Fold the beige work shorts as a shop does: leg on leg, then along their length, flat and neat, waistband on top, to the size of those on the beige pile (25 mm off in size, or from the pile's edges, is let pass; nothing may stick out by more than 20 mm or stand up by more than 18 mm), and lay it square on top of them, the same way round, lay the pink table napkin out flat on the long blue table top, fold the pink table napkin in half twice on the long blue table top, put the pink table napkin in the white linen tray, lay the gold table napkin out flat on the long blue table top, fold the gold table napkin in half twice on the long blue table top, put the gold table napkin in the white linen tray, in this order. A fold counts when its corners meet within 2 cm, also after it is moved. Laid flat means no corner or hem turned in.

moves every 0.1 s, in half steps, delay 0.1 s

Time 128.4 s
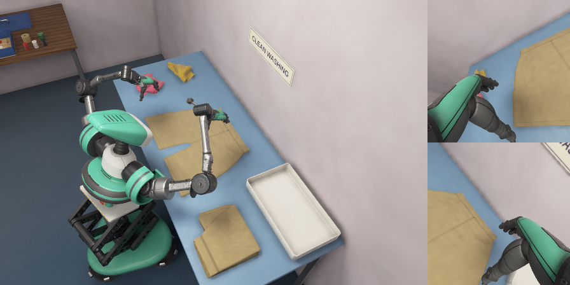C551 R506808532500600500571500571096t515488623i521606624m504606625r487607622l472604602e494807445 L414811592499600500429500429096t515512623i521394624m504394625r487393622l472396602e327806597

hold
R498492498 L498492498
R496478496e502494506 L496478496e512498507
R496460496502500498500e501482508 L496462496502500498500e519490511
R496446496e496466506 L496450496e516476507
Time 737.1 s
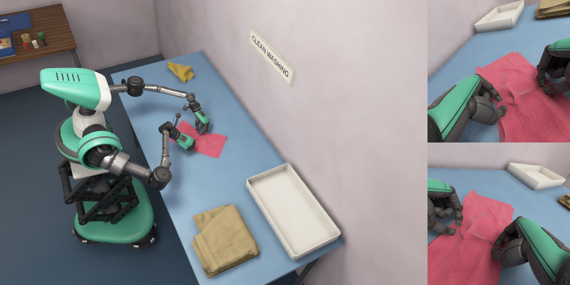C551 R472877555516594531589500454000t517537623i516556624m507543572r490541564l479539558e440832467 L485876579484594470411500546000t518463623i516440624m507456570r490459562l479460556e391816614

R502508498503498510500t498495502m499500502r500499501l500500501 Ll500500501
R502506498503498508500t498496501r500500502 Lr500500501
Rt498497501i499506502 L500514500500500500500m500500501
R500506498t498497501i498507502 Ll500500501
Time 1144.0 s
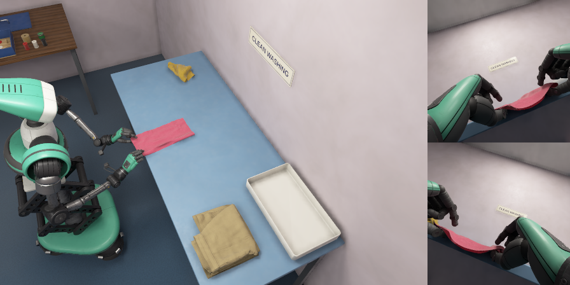C551 R401877538561531573531406515007t515531624i515561625m506543574r490540566l479539560e311869439 L387877565595531499469594485007t515469625i516437626m506456574r490460566l479461560e272852610

Rt500504499i500497499 L498506498t499496500i500504500m499500500r500500499l501500500
R498502500t501513496i502487496m500500498r500500498l501500498 Lt500493498i501506498m500500499l501500500
R500500500t503521492i504480491m500500497r500500497 Lt501484493i503515493m500500498r500499498l500500498
Rt503522491i504479490m500500497l501500497 Lt503473487i505526486r500500497l500500497
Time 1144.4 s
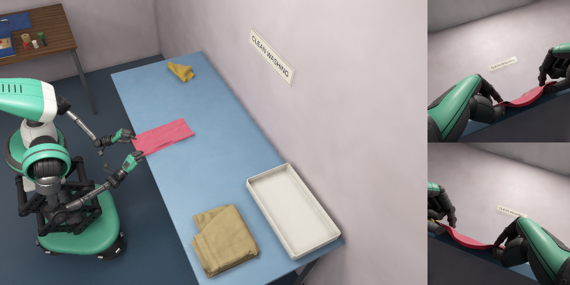C551 R401878538561531573531406515000t515539623i517553624m506543573r490540565l479539559e310869439 L386878565595531499469594485000t516460623i516446624m506456573r490460565l479461559e272853610

Rt503527486i504474485m500500497r500500497 Lt503472486i505527485m500500497r500500497
Rt503528486i503473485m500500497r500500497l501500497 Lt503472486i505528485m500500497r500500497l501499498
Ri505473484m500500497r500500497 Lm500500497r500500497l501499498
Rt504528486i505472484m500500497r500500497l500500498 Lt503472485i505529484m500500497l501499498
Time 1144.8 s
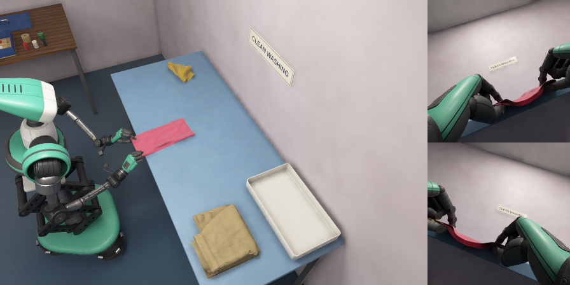C551 R401878538561531573531406515000t515541623i517553624m506544569r490540562l479539555e310869439 L386878565595531499469594485000t516459623i517446624m506456569r490460561l479460556e272853610

Rm500500497r500500497l500500498 Lt504471485i506529484m500500497r500500497l500500498
Rt505529485i506471484m500500497l500500498 Lm500500497l500500498
Rm500500497r500501498l500501498 Lm500500497r500499497l500500498
Ri506471483m500500497 Lt504470484i506529483m500500497l500499498
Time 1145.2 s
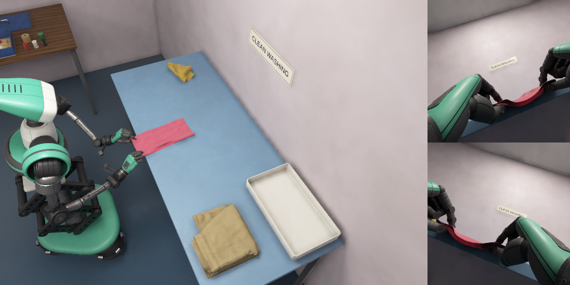C551 R401878538561531573531406515000t515541623i517552624m506544566r491540559l479539553e310869439 L386878565595531499469594485000t516460623i517447624m506456566r490460558l479460553e272853610

Rt504530485i506471483m500501498r499501499 Lm500499498
Rr499501499l500501499 Lr499499499
Rm500501499 Lm500499499l500499499
Rr500501499l500501499 Lr499498499
Ri506470482r500501499
R500496500498498504500 L500496500498500502500
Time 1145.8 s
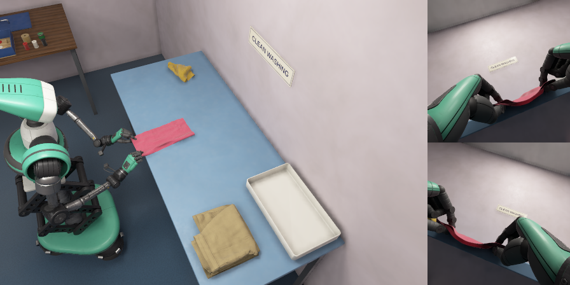C551 R401878538561531573531406515000t515541623i517552624m506545563r490542557l478541551e310869439 L386878565595531499469594485000t516460623i517447624m506455563r490457556l478458551e272853610

R502494500496498506500r500501499 L500494500496498506500
R504488500493496510500 L502488500495496510500
R508482501491494515500 L506484502493494514500
R514476505491494519500 L512476505491492519500e501492508
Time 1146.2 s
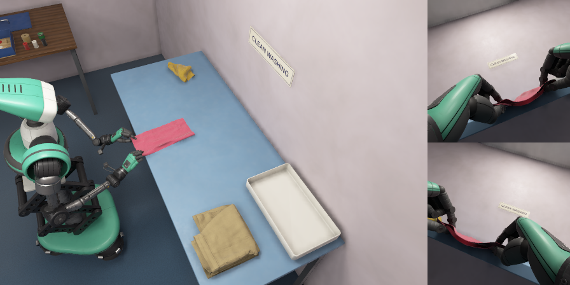C551 R401877538557538573536409519000t515541623i517552624m506545563r490543556l478541551e311869437 L387876565593537500464592482000t516460623i517447624m506455563r490457556l478458551e271852610

R518472507489494523500 L516472507489492521500
R521470509489492523500 L519470509487492521500
R521470509489494523500 L517470509487494523500
R521472509487496521500 L517472509487496523500
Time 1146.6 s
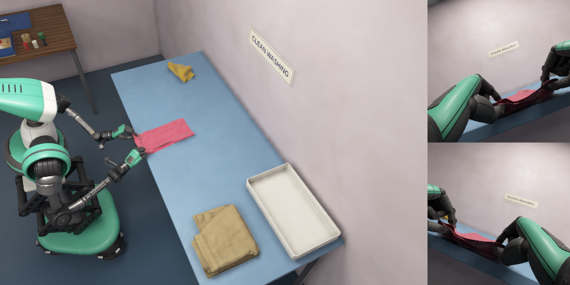C551 R404872540548549573547416526000t515541623i517552624m506545563r490543556l478541551e316869435 L389872566588548501454585474000t516460623i517447624m506455563r490457556l478458551e272851612

R519474509487498523500 L517474509487498523500t504470485
R519474511485500523500 L521476511487500523500
R521474513487500523500t505530484 L523474513487500523500
R525472512487500523500 L523472515487500523500i506530483
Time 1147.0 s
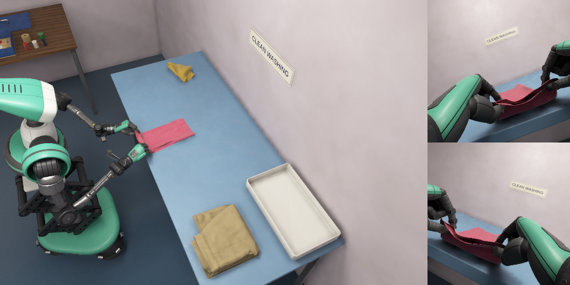C551 R409866542536564568561429535000t515541623i517552624m506545563r490543556l478541551e322870438 L394867568577564497439571465000t516459623i517446624m506455563r490457556l478458551e274848614

R525474514485500523500 L525472516487500523500
R525472514485500521500 L525472516485500523500
R525474514487500523500 L525472516485500523500e537470518
R527474514487500523500 L525474516487500523500t504470484e537468518
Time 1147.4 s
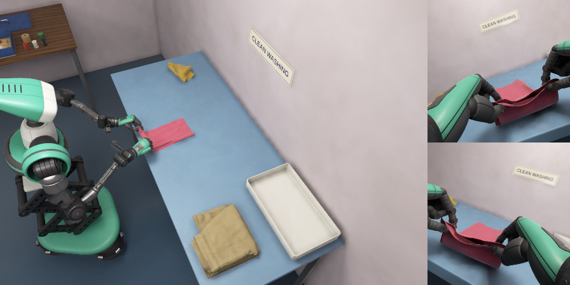C551 R414861545525575561571443541000t515542623i517553625m506545563r490543556l478541551e331871446 L398861571565575490429557459000t516458623i517446625m506455562r490457556l478458551e280844618

R527474514485500523500 L527474516487500523500e537470514
R527470516487500521500e569482538 L527472516487498523500e539472510
R527470516487500521500e576474527 L529470516487500521500
R531470516487500521500e576468529 L529470516487500521500
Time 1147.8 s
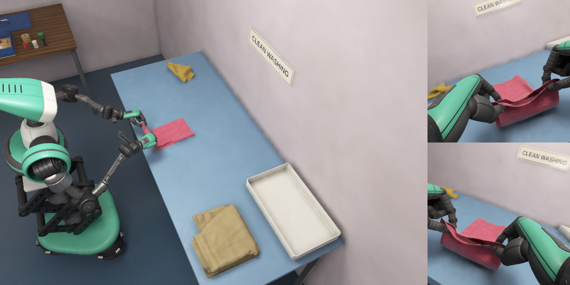C551 R419856548512583554579460546000t515542623i517553625m506545563r490543556l478541551e344869454 L404856574552583483421541455000t516458623i517446625m506455562r490457556l478458551e288837620

R533468516487500521500 L531468516487500521500
R531468518487500521500 L531468518487500521500
R531468516487500519500 L531468518487500521500i507531482
R531470518487500521500e562452532 L531470518487500521500
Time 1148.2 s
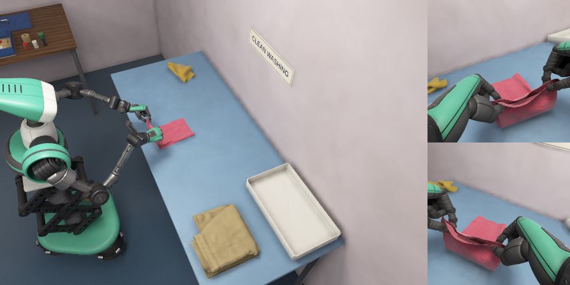C551 R425850551498589546584477549000t515542623i517553625m506545563r490543556l478541551e359861462 L410850578539589475416524452000t516458623i517446625m506455562r490457556l478458551e296832621

R531474518487500521500e566444522 L531474516487500521500
R535478516489500519500e556446522 L533478518489500519500
R535482518491500517500e548448525 L535482520491500517500
R535484522491500515500e546444523 L535484522491500517500
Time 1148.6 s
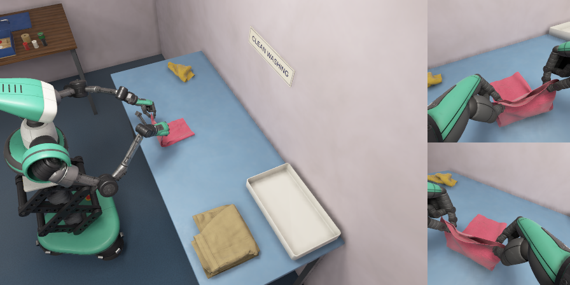C551 R432845554485591538586493550000t515542623i517553625m506545563r490543556l478541551e372851468 L416845581526591468413507451000t516457623i516446625m506455562r490457556l478458551e305827619

R538486524491500515500e540442527 L538488524491500517500
R540494523491500515500e534442528 L540494523491500515500
R538502524493500512500e530442524 L537502522493498512500
R535508520493502510500e525448516 L533508520495498510500i507532482
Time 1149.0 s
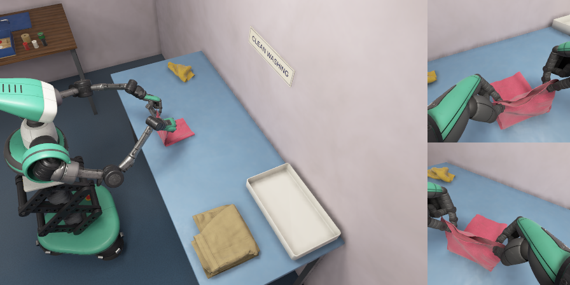C551 R440844559474591532586507550000t515542623i517553625m506545563r490543556l478541551e380838474 L424843586515591462413494451000t516457623i516446625m506455562r490457556l478458551e315823615

R529510516495502508500e521454515 L529512516495500508500
R521510511496500506500e513470513 L521512513496500506500
R514506507498500504500e505480512 L515508509498500504500
R506504504
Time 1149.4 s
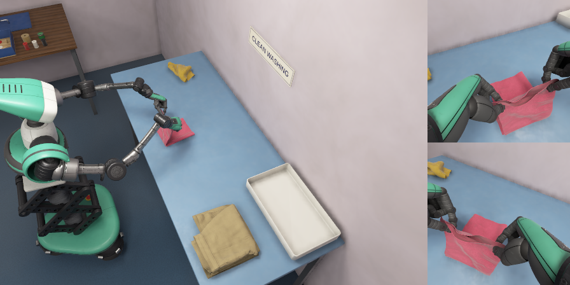C551 R445846562469591529586514550000t515542623i517553625m506545563r490543556l478541551e385829477 L430846589510590458414487451000t516457623i516446625m506455562r490457556l478458551e321820611

hold
hold
hold
hold
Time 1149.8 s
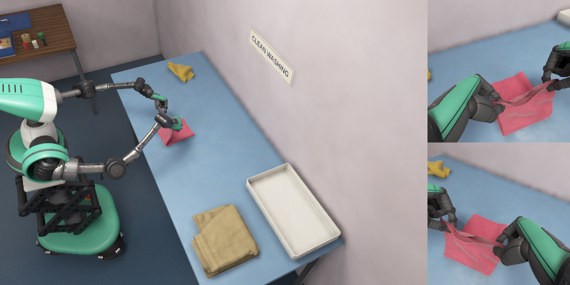C551 R446846562469591529586514549000t515542623i517553625m506545563r490543556l478541551e385828478 L430846589510590458414487451000t516457623i516446625m506455562r490457556l478458551e322820610

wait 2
B501500500
R496500498 L496498498 B502500500
R494500496 L494500496 B503500500
R492500497 L492500497 B504500500
R490498495 L490500497 B506500500
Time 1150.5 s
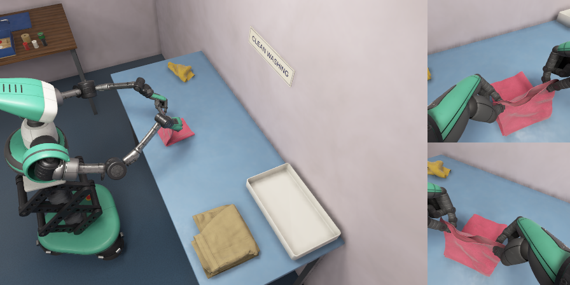C551 R446846562469591529586514549000t515542623i517553625m506545563r490543556l478541551e385828478 L430846589510590458414487451000t516457623i516446625m506455562r490457556l478458551e322820611

R488498493 L488498495 B507500500
R486500493 L486500493 B508500500
R484502493 L483500491 B509500500
R481500491 L481500491 B510500500
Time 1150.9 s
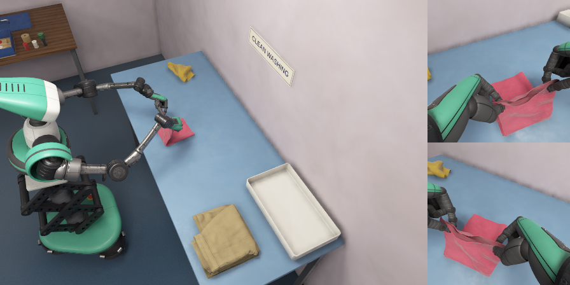C551 R446846562469591529586514549000t515542623i517553625m506545563r490543556l478541551e387831477 L430846589510590458414487451000t516457623i516446625m506455562r490457556l478458551e322821614

R479500489 L479498491 B511501500
R479498489 L479498489 B512501500
R477498489 L477500489 B513500500
R475500488 L475500490 B514500500
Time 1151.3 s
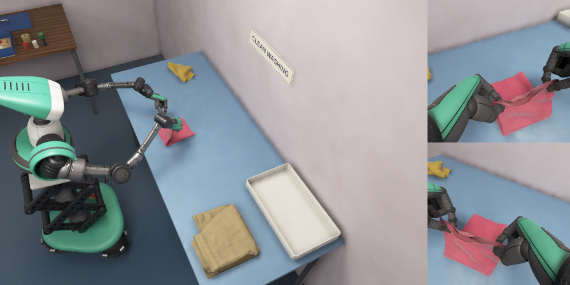C551 R445846562469591529586514549000t515542623i517553625m506545563r490543556l478541551e390834476 L430846589510591459414487451000t516457623i516446625m506455562r490457556l478458551e324822618

R475500486 L473498486 B515500500
R473500486 L473498486 B516500499
R471498488 L471500486 B516500500
R471500486 L471500486 B516501500
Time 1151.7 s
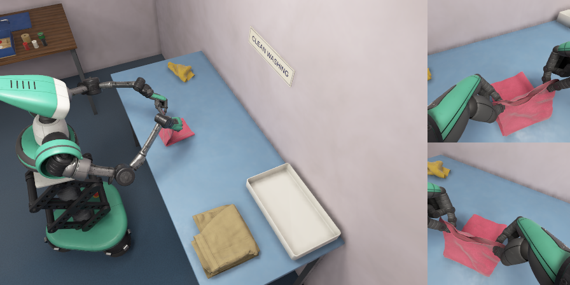C551 R446846562469591529586514549000t515542623i517553625m506545563r490543556l478541551e395837475 L430846589510591459414487451000t516457623i516446625m506455562r490457556l478458551e325824622

R469500484 L469500486e481498513 B516501500
R469498484 L469500486 B517500499
R469498486 L469498486 B518500500
R471500484 L469500484 B518500500
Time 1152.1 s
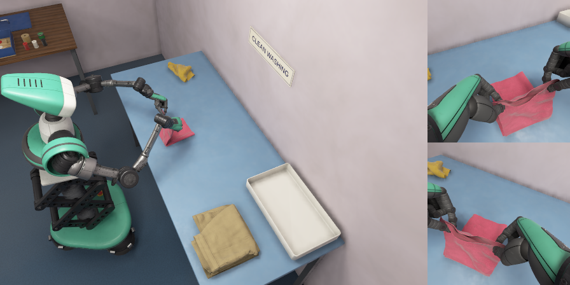C551 R445846562469591529586514549000t515542623i517553625m506545563r490543556l478541551e399841474 L430846589510590459414487451000t516457623i516446625m506455562r490457556l478458551e327824628

R469502486 L469500484 B517500500
R467498486 L469498484 B517500500
R467498484 L469496484 B518501500
R469498484 L469498484 B518501500
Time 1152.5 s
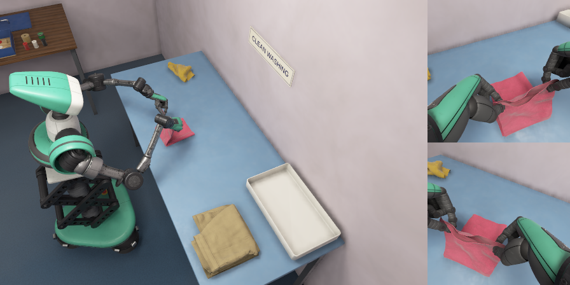C551 R446846562469591529586514549000t515542623i517553625m506545563r490543556l478541551e404844473 L430846589510590458414487451000t516457623i516446625m506455562r490457556l478458551e330825633

R471502486 L471500486 B517500500
R471500486 L471500486 B516500500
R471498484 L469500486 B516500499
R471498486 L469500486 B516500499
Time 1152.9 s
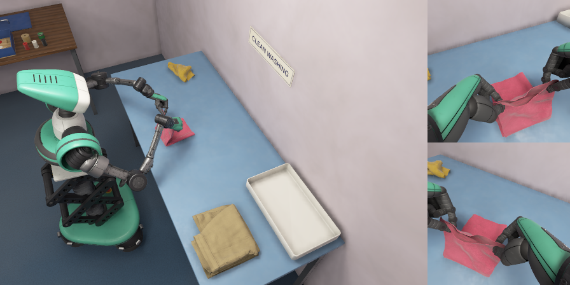C551 R446846562469591529586514549000t515542623i517553625m506545563r490543556l478541551e408847473 L430846589510590458414487451000t516457623i516446625m506455562r490457556l478458551e333826638

R473500488 L473500488 B515500500
R475500488 L477500487 B514501500
R475500488 L475498488 B513501500
R475498490 L475498488 B513500500
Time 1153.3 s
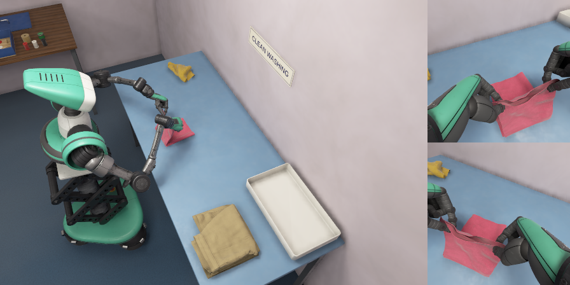C551 R446846562469591529586514549000t515542623i517553625m506545563r490543556l478541551e412849472 L430846589509591459414487451000t516457623i516446625m506455562r490457556l478458551e336826642

R477498489 L477498489 B512500500
R481500489 L483498491 B511500500
R483500491 L483500491e490494507 B509500500
R484498493 L484500493 B509500500
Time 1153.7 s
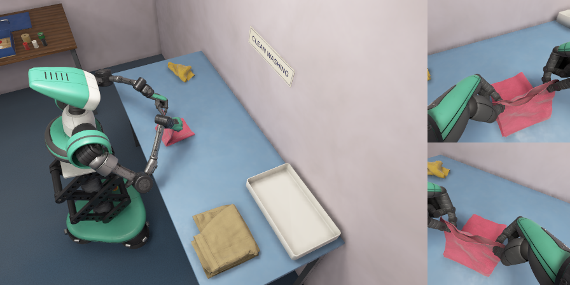C551 R446846562469591529586514549000t515542623i517553625m506545563r490543556l478541551e415850472 L431846589509590458414487451000t516457623i516446625m506455562r490457556l478458551e338826645

R486498493 L486498493 B508500500
R490500495 L488498495 B506500500
R492500497 L492500495 B505500500
R492498497 L492498495 B504500500
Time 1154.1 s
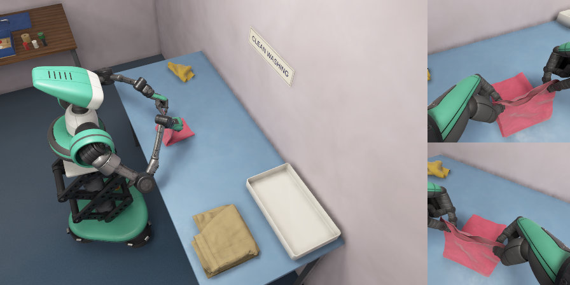C551 R446846562469591529586514549000t515542623i517553625m506545563r490543556l478541551e417851472 L431846589509590458414486451000t516457623i516446625m506455562r490457556l478458551e339825647

R494498496 B503500500
L496500500
hold
hold
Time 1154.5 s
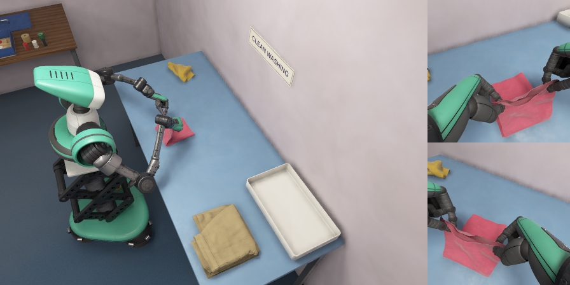C551 R446846562469591529586514549000t515542623i517553625m506545563r490543556l478541551e418851472 L431846589509590458414486451000t516457623i516446625m506455562r490457556l478458551e340825648

hold
hold
hold
R504502502500500502500 L504502502498500502500
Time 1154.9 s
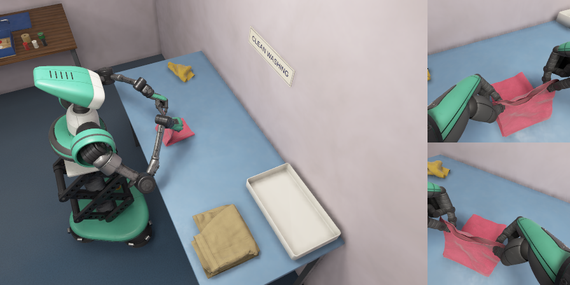C551 R446846562469591529586514549000t515542623i517553625m506545563r490543556l478541551e418851472 L430846589509590458414486451000t516457623i516446625m506455562r490457556l478458551e340825648

R508504503498500504500 L508504505498500504500
R514506507496500506500 L515508509496500506500
R519510511494500506500 L519510511497500508500
R523514515495500508500 L523514513495500508500
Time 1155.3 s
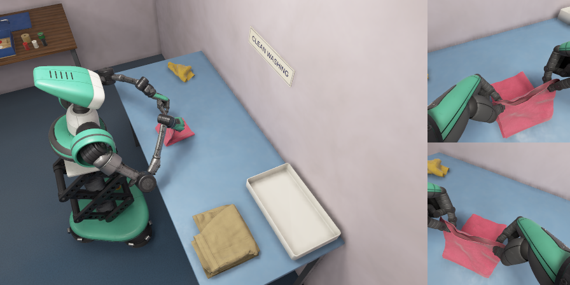C551 R448847563466590527585518549000t515542623i517553625m506545563r490543556l478541551e419851473 L432847590506590457414482452000t516457623i516446625m506455562r490457556l478458551e341826647

R525516514493500510500 L525516516495498510500
R525516514493500512500 L525518516493498512500
R527518514493500512500 L525518516493500512500
R527518516493500512500 L525520514493500512500
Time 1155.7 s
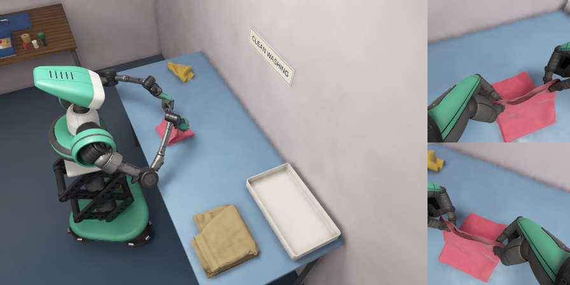C551 R453851566458588523583527548000t515542623i517553625m506545563r490543556l478541551e421848478 L437851593499588453416473452000t516457623i516446625m506455562r490457556l478458551e345827646

R525518514493500512500 L525520514493498512500
R523520515493500512500 L525522514493498512500
R523522513493500512500 L525522514493500512500
R525522512493502510500 L523522515493500512500
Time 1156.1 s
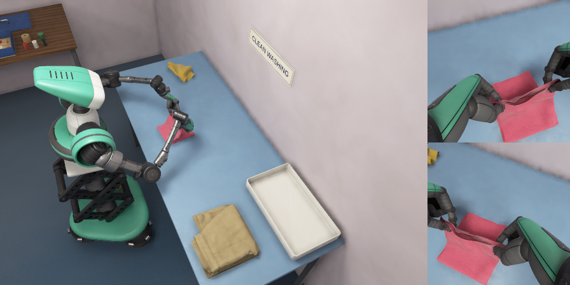C551 R458855569450585518580537547000t515542623i517553625m506545563r490543556l478541551e423846484 L443855596491585448420463454000t516457622i516446625m506455562r490457556l478458551e350827643

R523524513493502510500 L523522513493500512500
R523524513493500512500 L521524513493500512500
R521526513493500514500 L521526513493500512500
R521526513493500512500 L521526513493500512500
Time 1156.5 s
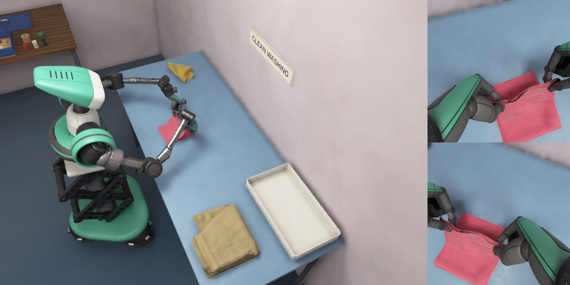C551 R462859571443581514577546544000t515542623i517553625m506545563r490543556l478541551e425843490 L447859599484581444423454456000t516457622i516446625m506455562r490457556l478458551e355828640

R521526513493500512500 L521526511493500512500
R519524511493500510500 L519524511493500512500
R515520509493500510500e511474519 L515520509495500510500
R510514505495500508500e511476511 L510516507497498508500i507533481
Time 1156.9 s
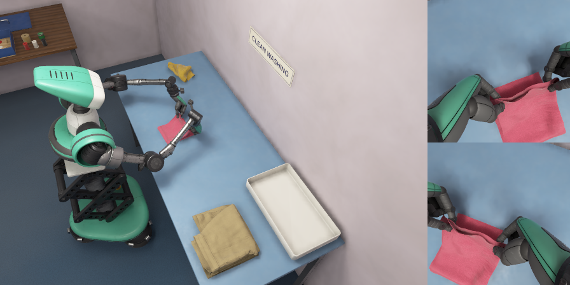C551 R467865574436576510572556542000t515542623i517553625m506545563r490543556l478541551e427838496 L451865601476576439428444459000t516457622i516445625m506455562r490457556l478458551e361828636

R508510501496502506500e508482507 L506510504496498506500
Re504490504 L502504500
hold
hold
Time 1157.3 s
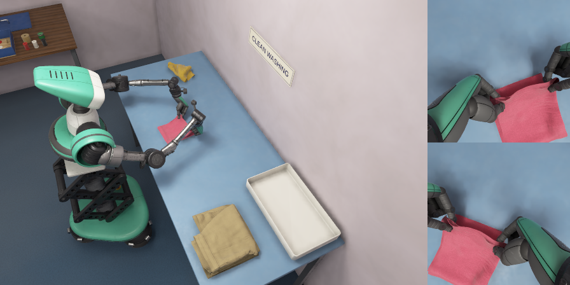C551 R468867574432573508569560540000t515542623i517553625m506545563r490543556l478541551e429834498 L452867602473573437431440460000t516457622i516445625m506455562r490457556l478458551e364828634

R500500500 L500500500
hold
R502500502 L502500502500500502500
R502502502498498502500e506490502 L502502502
R504504504e508484503 L504504504498502502500
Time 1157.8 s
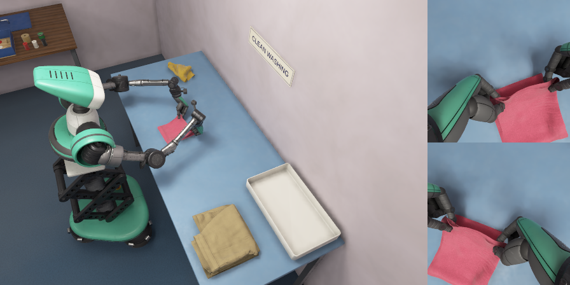C551 R468867574432573508569560540000t515542623i517553625m506545563r490543556l478541551e429834498 L453867602473573437431440460000t516457622i516445625m506455562r490457556l478458551e364828633

R506506504498500504500e507484508 L506506504496502504500
R506508506496500504500e503484514 L508506503496500504500
R506512504496500504500 L506512504498500506500
R506512504496500504500 L506512504498500506500
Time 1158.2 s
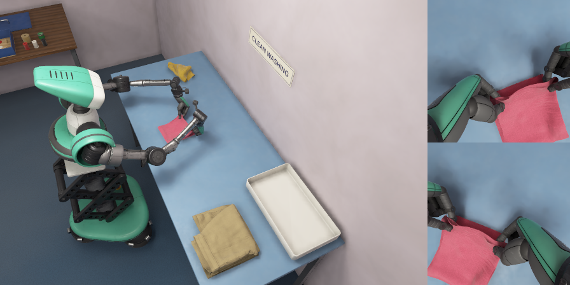C551 R469869575430571506567563539000t515542623i517553625m506545563r490543556l478541551e430831500 L454868603471571436432437462000t516456622i516445625m506455562r490457556l478458551e366828632

R504512502496500504500 L506512504498500504500
R502510502498500504500 L504512504498500504500
R502510500498500504500 L502510502498500504500
R502508500 L500506500498500502500
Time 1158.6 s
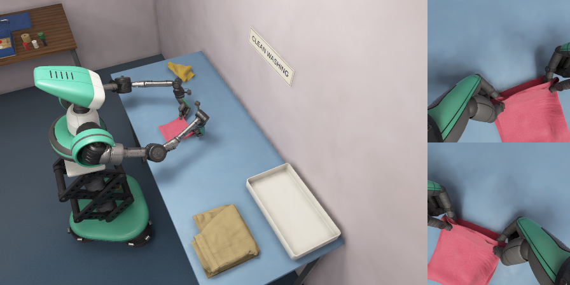C551 R470871576428569505565566538000t515542623i517553625m506545563r490543556l478541551e430829504 L455871604468569435435434462000t516456622i516445625m506455562r490457556l478458551e369827629

L500504500t503472485
R500502500
L500500500
hold
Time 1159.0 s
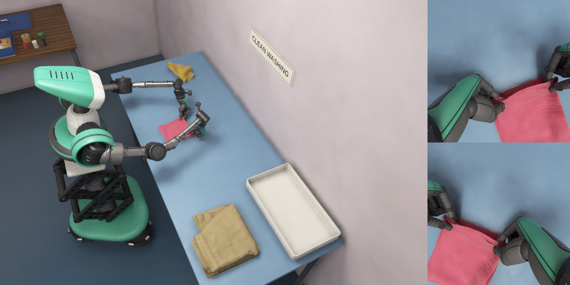C551 R471873576427568504564567537000t515542623i517553625m506545563r490543556l478541551e430828505 L455872604467568435435433463000t516456622i516445625m506455562r490457556l478458551e369828629

hold
R498498500t504526487i505472484m500500501r500500501l500500501 L498498498t503475487i506530483m500500501r500500501l500500501
R498496498t502514495i502484493m500500502r500500503l500500503 L496498498t501487495i503518492m500502504r500500503l501502504
R498492498500502498500t501494501i499504500m500500506r500498508l501498507 L494494496t499507501i500498499m500501506r500502507l501502506
R498492498502502498500t501485502i499513501m500499506r500498505l500498504 L496492496502500496500t499516502i499489500m500501506r500502508l501502507
R502492502504500496500t501483501i498515500m500499505r500499503 L502494502504500494500t499519502i499488500m500500504l500501503
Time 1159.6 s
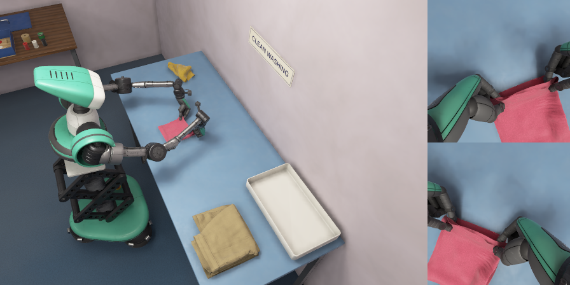C551 R471872576427569505565566537000t514542623i516554625m507545565r490542559l478541554e430829504 L455872603467568435435433463000t516457622i516444626m506456566r490458559l478460554e369828629

R506496506504500494500m500500503r500500502l500500502 L508496505504500494500t499514501r500501503l500500502
R510496507504500494500t500496500i500504500m500500502 L512496507502500496500t500504500i500497500m500500502r500500502l500500502
R512498507502500496500i500499500m500500502r500500502 L512498507502500496500m500500502r500500501
R512496507502500496500t500502500m500500502r500500502l501500502 L512498505504500494500i500501500m500500502r500500501
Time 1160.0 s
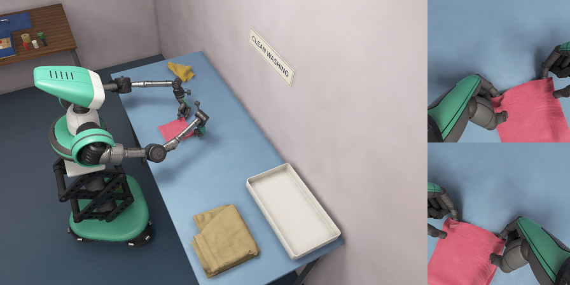C551 R472871577430571507568563538016t515526624i515568625m507544571r490541564l478539558e430829503 L456871604470571436433437462015t515475624i515433625m506456570r490460565l478461558e368828630

R510496507504500494500t500501500m500500502 L510496507504500494500m500500502
R510496505506500494500 L510496507504500494500m500500502
R510496505506500494500m499500502 L512496505504498494500m500500502
R512496505503500492500 L512494505505500492500
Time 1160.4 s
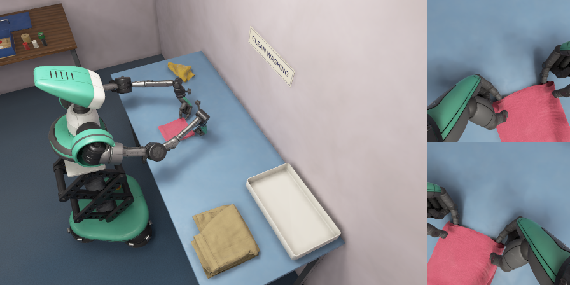C551 R474871578433573508570559540014t515527624i515567625m507544573r490541566l479539559e430828504 L459871606473573438430440460013t515473624i515433626m507457573r490460566l478461560e369827630

R512494505503500492500 L510494507505500492500
R510490503505500490500 L508492507505500490500
R508488503507500488500 L506490506505500490500e489494513
R506488502507500488500 L504486504507500488500
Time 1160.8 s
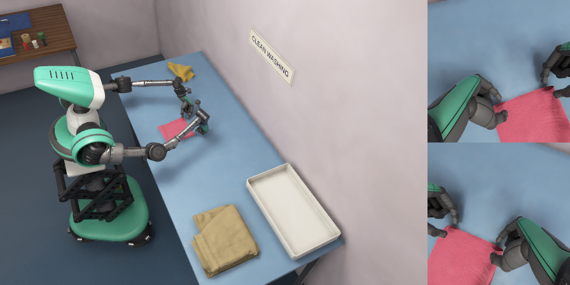C551 R477870579437577511573554542014t515527624i515567625m506544574r490541566l479539560e430828503 L461870607478577440427446458013t515473624i515433626m507457574r490460566l478461560e368827630

R504486500507500490500 L502484506507500490500
R504484500505500492500 L500486504505500492500
R504484498503500492500 L498484506503500492500
R504486498503502492500 L498484506503500492500
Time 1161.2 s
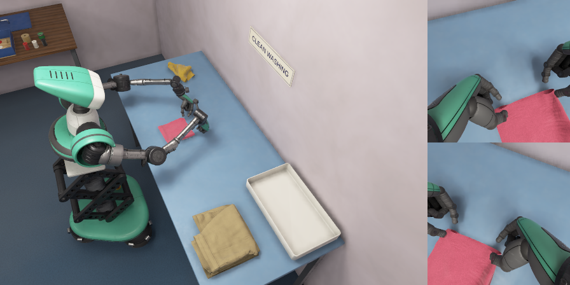C551 R479867580444581514577546544014t515527624i515567625m506544574r490541566l479539560e431830500 L462867608484581444423454456013t515473624i515433626m507457574r490460566l478461560e366826633

R502486498506502494500 L498486504503500492500
R502486498506500496500 L500486502504500494500
R502488496504500496500 L498488504504500496500
R500490498502500496500 L500490502504500496500
